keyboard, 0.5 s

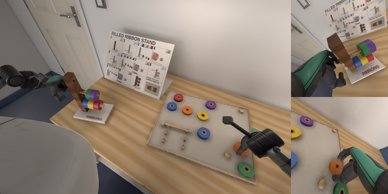R 366 561 245, 0 100 0, 79 0 62, 57, tips 15 10 125, 24 83 125, 6 83 125, -10 40 66, -22 39 60. L -386 463 467, 17 98 -4, -24 0 -97, 19, tips 17 -23 106, 17 -70 108, 7 -44 74, -10 -40 66, -21 -39 59. Base. Camera 601, -3 72 69, 100 4 0

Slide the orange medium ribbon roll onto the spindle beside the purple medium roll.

R> f9 x4 thumb 0 3 0 index 0 -3 0 middle 0 -3 0 L> x1
